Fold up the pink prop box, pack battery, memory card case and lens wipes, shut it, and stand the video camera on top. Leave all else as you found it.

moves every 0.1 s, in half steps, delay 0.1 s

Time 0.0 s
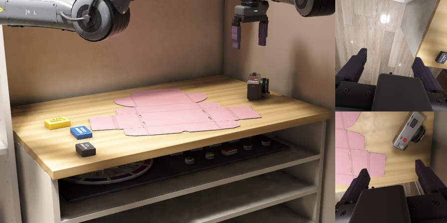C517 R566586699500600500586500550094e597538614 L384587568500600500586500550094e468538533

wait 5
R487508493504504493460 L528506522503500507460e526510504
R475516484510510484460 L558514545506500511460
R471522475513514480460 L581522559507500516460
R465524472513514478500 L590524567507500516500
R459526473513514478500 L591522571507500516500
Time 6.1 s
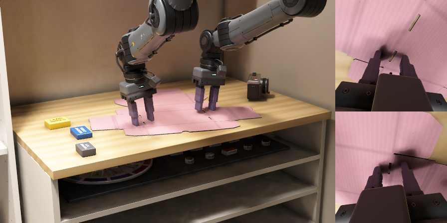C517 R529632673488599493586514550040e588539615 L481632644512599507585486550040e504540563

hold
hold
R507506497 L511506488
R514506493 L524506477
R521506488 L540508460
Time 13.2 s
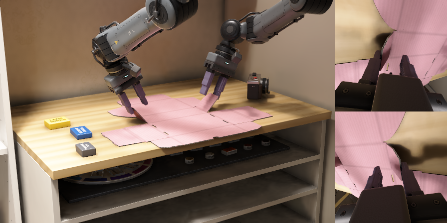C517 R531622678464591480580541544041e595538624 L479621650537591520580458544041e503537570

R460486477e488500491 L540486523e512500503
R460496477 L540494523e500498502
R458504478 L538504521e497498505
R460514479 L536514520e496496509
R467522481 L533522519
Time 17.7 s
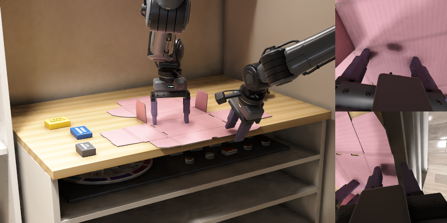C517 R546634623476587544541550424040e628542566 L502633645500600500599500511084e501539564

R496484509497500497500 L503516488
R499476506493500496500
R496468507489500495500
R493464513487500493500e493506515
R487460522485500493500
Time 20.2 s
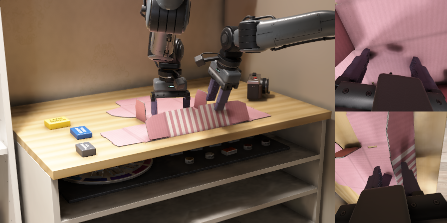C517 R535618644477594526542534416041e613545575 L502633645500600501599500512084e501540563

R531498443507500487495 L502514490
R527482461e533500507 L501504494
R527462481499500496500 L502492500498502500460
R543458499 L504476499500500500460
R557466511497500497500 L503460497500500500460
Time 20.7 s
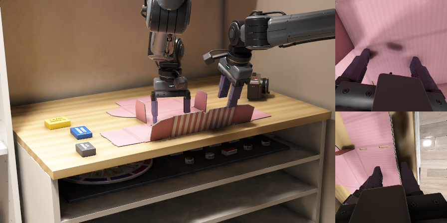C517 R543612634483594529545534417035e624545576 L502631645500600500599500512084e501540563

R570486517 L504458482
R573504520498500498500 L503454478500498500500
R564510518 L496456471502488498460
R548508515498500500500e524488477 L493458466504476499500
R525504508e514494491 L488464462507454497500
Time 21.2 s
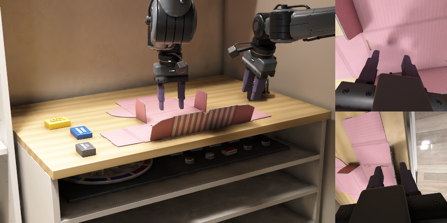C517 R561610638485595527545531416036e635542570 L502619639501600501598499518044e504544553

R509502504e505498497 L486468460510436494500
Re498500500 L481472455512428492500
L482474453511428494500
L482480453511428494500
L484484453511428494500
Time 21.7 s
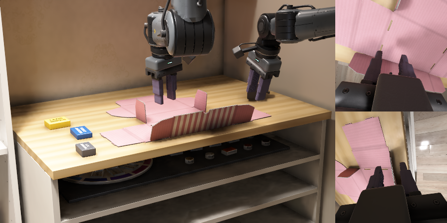C517 R563610639485595527545531416036e637541568 L498610627502599512569490571036e512547534

L486488450511428494500
L487494448513430495500
L490502444511430494500
L492506445511428494500
L491508447511428494500e517484440
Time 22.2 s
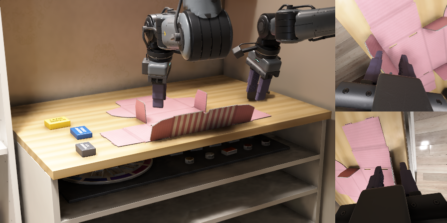C517 R563610639485595527545531416036e637541568 L494608613495597523507477597036e519545515

L493510447511432494500
L493510456509442496500
L497508467507454497500
L498502483504476499500
hold
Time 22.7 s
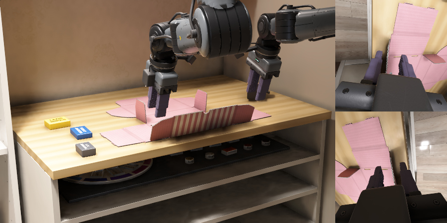C517 R563610639485595527545531416036e637541568 L492610601486595527455469584036e526541503

L498502500500500500500
hold
hold
R494524507504498501500 L499524506503498503500
R490548516507496504494 L495548511507498504494
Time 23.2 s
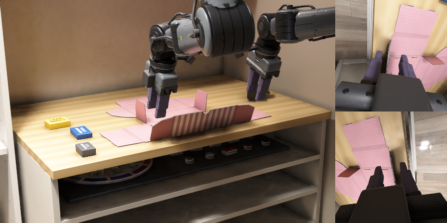C517 R563611639485595527545531417036e637541568 L492611601485595528454469583036e527541503

R490552516 L494550511505498503500
R493542513502500500486 L493542513502500500486
R494528511 L494530511
R497516505500500500466 L497516505500500500464
R500508502 L500506500
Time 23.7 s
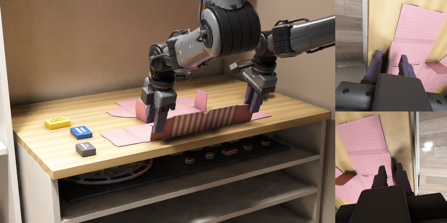C517 R561622643484594530546534418015e631542568 L490622604483594530454466582036e530542508

hold
hold
R500502500500500500500
hold
hold
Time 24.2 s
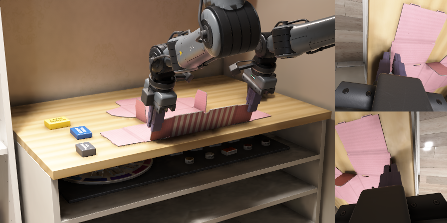C517 R560623643483594530546535418002e630542568 L491623604483594530454466582003e530542508

hold
R500502500500498498500 L500500502500502502500
R497498505503482495500 L496498507497518505500
R491496514507462487500 L492494517493536513500e449508497
R481492520510444482500 L492490527490554518500e427510498
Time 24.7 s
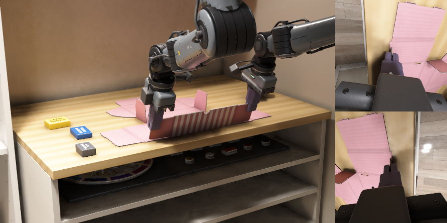C517 R560622644483594530555535424002e631543569 L490622605483594530463466586002e528542508

R475490521511432478500 L495488534487568522500e417510506
R469490520513426476500 L500488539487576524500e415510514
R464490515514420474500 L505488540486578526500e416506520
R459492507514418472500 L512490538486580526500e421502526
R458494503514420474500 L519492537486580526500e426498531
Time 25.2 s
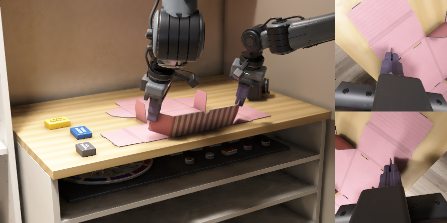C517 R552619650483594530596523481002e638545589 L490619615483594530534477591002e506545510

R464496496513428478500 L523494534487580524500e431496534
R469498493511436480500 L528496529487580524500e439492536
R475500492508448483500 L534498524486580526500
R481500492507462487500 L537500518486580526500
R489502494504478493500 L538502513487578524500
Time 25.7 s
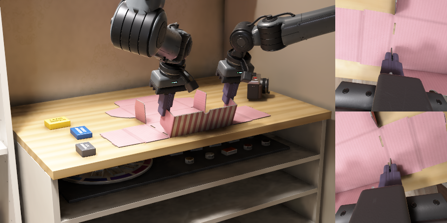C517 R543618649483594530591503542002e637543607 L498618623483594529591504541002e487543521

R495502497501488496500 L539504507487580524500
L539508500487580524500
L538508494487578524500
L533508489487574522500
L527508488489564520500
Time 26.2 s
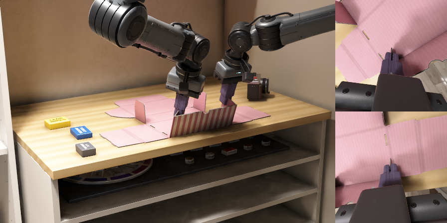C517 R542618648483594530587500549002e636543609 L508620623483594530590527466002e476539532

L519506488493546513500
R502502500500500498500 L510504494497524505500
R500502500500496498500 L495498503503490497500
R498502500501490496500 L484492509507458487500
R491502494504476491500 L473488512513436480500
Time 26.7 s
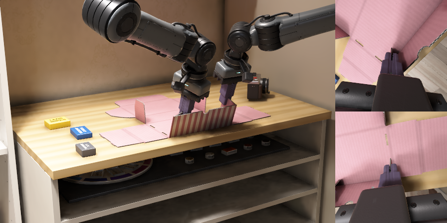C517 R541618647483594530586500551002e636543610 L511621622483594530580531449002e473538536

R484502488509458486500 L465488511515426477500
R480504479511440480500 L461490508516422475500
R477506472513426476500 L460490504516422475500e531512464
R481510467514418474500 L462492496515426477500
R485512464514420472500 L467496493513432478500
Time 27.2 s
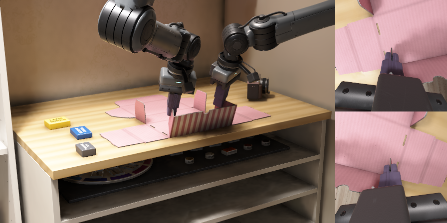C517 R536619642482594530547481586002e633541619 L501618624483594530598512517002e481541526

R491512465514426474500 L474498490510446484500
R497512469511436478500e479486540 L481498492506462489500
R501510478508454483500 L489498495504476493500
R500506490504478491500 L495498497503488497500
R501500506497516503500
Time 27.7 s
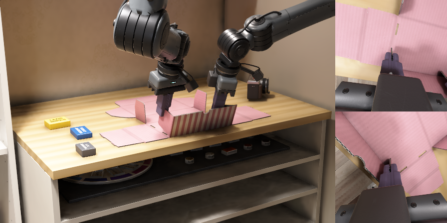C517 R535621634482594530489468594002e628537630 L495618622483594530584498554002e489543519

R501494525491550514500
R505492534487572522500 L500498500500500500500
R512492539486582526500
R518494539484586525500
R525494536484588525500
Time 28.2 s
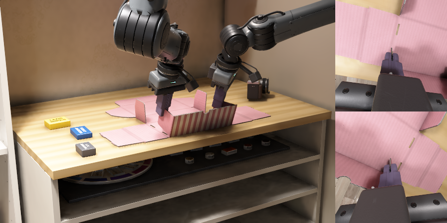C517 R536619642482594530545481587002e632540623 L495618622483594530584498555002e489543519

R530498531486586526500
R529500525487576524524 L500500500500500500524
R519500514493546513500
R507502506499516504500
R502502502 L500500500
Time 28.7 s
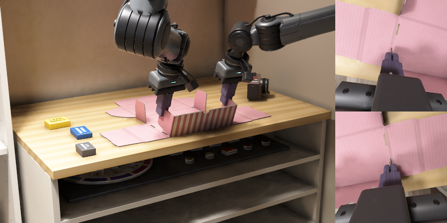C517 R542618648483594530588501547007e636543609 L495618622483594530584498555002e489543519

hold
hold
R500494500500500500508 L500496498500500500514
R504470493 L504478493
R504450491499500494500 L506460491
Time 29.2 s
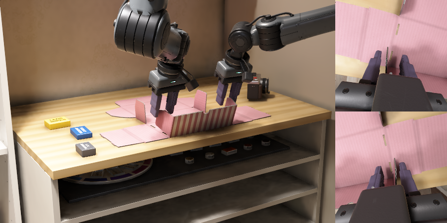C517 R543617648483594530589501546034e636543609 L496617621483594530584498555040e489543519

R488456518501502466500 L496452509493502496500
R465470556504504435500 L480456535485502493500
R451482581498506434500 L467474558476502487500
R453496582487510448500 L466496562467504482500
R459508575468510477500 L473506559462506479500
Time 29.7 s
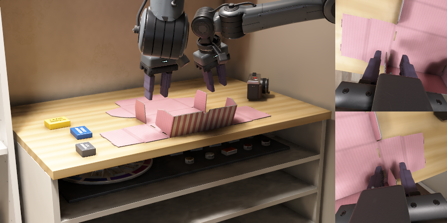C517 R536609659523593529583465544034e614542621 L491607629491598516584499554040e499546526

R455510576454508506500 L470504563462506479500
R463518568448506523500 L472502561465506480500
R470522555448504532500 L477502550471504483500
R479518530463500527500 L485500530482502490500
R490508508484500515500
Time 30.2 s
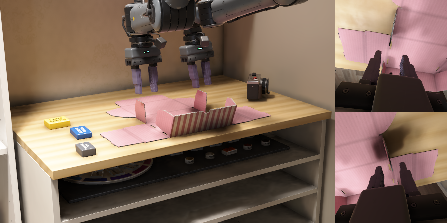C517 R526613677514598485587495549034e583532625 L484608645509598485587500549040e503539565

hold
hold
hold
hold
hold
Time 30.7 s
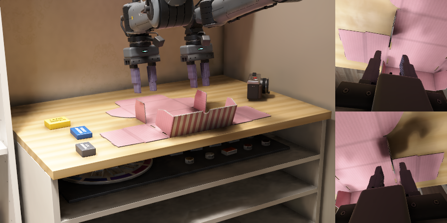C517 R525614677510598482587500549034e581530627 L484608645509598484587500549040e502537568

R500500502
hold
hold
hold
R500504498500500500492
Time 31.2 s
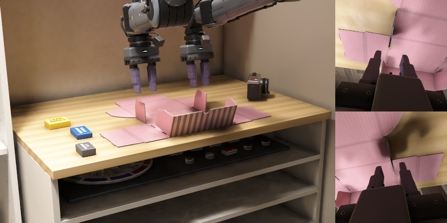C517 R525613678510598482587500549034e580530627 L484608645509598484587500549040e502538568

R498524500
R496542499500498500484
R498540500
R500530500
R500520500
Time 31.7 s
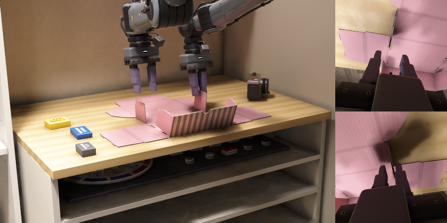C517 R525621677510598482587500550018e577526631 L484608645509598484587500549040e502538568

R500510500500500500482
R500504500
hold
hold
R500502500502500500500
R502500498509500504500
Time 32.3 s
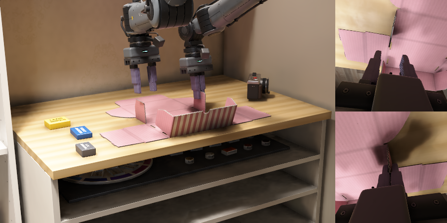C517 R525623677510598482587500550006e575524633 L484609645509598484587500549040e502537568

R505496495518500510500
R509494488527500516500
R509492486536500520500e596566429
R510492484542500524500e608554436
R510492482545500526500
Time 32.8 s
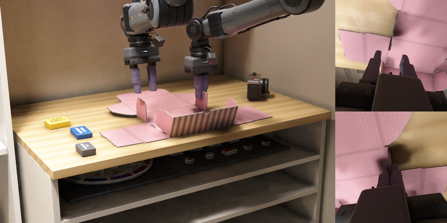C517 R526622676499600502587499549006e592539618 L484608645509598484587500549040e502537568

R511494478547500527500 L501516496
R509496475549498529500 L502540490500500500484
R509500475547498529500 L503554488
R511502478543498526500 L504554491
R510504482535500520500 L502546492
